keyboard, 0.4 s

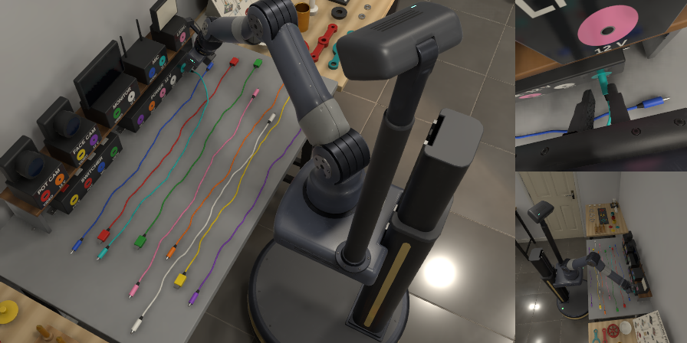R -218 1260 1269, -45 87 23, 46 1 89, 21. Base. Camera 1320, 0 83 56, 100 0 0

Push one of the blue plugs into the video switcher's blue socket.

> a20 r28 s79 q10
